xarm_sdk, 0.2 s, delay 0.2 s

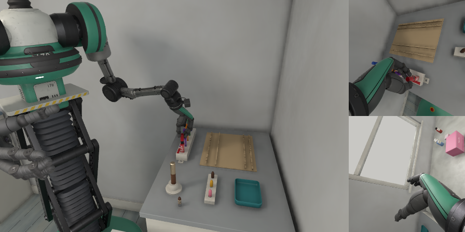R 535 -149 435, 59 79 17, 79 -53 -31, 96, tips 15 -12 123, 21 106 124, 4 106 125, -13 107 122, -28 104 102. L 336 401 120, -6 -27 -96, -18 -95 27, 13, tips 15 -32 125, 24 -60 126, 6 -60 126, -10 -40 66, -21 -39 60. Base. Camera 931 -231 610, -65 64 -42, 71 70 -4
right.set_servo_cartesian([535.4, -148.7, 434.9, -60.4, -69.4, -64.8])
right.set_gripper_position(850)
right.move_thumb(15.0, -12.0, 123.1)
right.move_index(21.1, 105.6, 124.2)
right.move_middle(4.0, 106.2, 125.3)
right.move_ring(-12.5, 106.7, 121.6)
right.move_little(-28.1, 104.4, 102.2)
left.set_servo_cartesian([335.9, 401.0, 119.7, 164.1, 0.5, -10.8])
left.set_gripper_position(112)
left.move_thumb(15.0, -32.2, 124.7)
left.move_index(24.1, -60.1, 125.5)
left.move_middle(6.0, -59.7, 125.7)
left.move_ring(-9.7, -40.4, 66.2)
left.move_little(-21.3, -38.7, 59.9)
base.move(0.0, 0.0, 0.0)

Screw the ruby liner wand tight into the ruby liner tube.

right.set_servo_cartesian([535.0, -148.5, 435.1, -60.4, -69.4, -64.8])
left.set_servo_cartesian([335.3, 400.8, 117.5, 163.9, 0.1, -46.3])
left.set_gripper_position(0)
left.move_thumb(17.0, -53.6, 116.9)
left.move_index(21.6, -49.3, 121.9)
left.move_middle(6.0, -48.8, 120.9)
left.move_ring(-9.7, -40.4, 62.4)
left.move_little(-20.3, -39.0, 56.1)
base.move(0.1, 0.1, 0.0)
